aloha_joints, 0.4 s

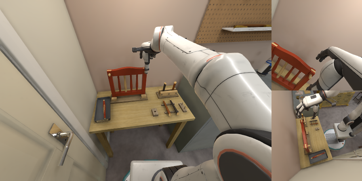R joints -7 -9 101 -9 39 -12, 653 96 377, 32 4 -95, 94 13 32, 120, tips 21 -2 177, 33 139 178, 9 139 178, -14 57 94, -30 55 84. Torso joints 366. Base. Head 0 41. Camera 25 157 680, 75 0 -66, 0 -100 0
[-0.119, -0.165, 1.754, -0.150, 0.675, -0.206, 0.88, 0.021, -0.002, 0.177, 0.033, 0.139, 0.178, 0.009, 0.139, 0.178, -0.014, 0.057, 0.094, -0.030, 0.055, 0.084, 0.366, 0.000, 0.000, 0.000, 0.000, 0.718]

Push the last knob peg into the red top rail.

[-0.177, -0.298, 1.850, -0.244, 0.730, -0.125, 0.92, 0.022, -0.006, 0.176, 0.033, 0.139, 0.178, 0.009, 0.140, 0.178, -0.014, 0.057, 0.093, -0.030, 0.056, 0.084, 0.366, 0.000, 0.000, 0.000, -0.001, 0.718]
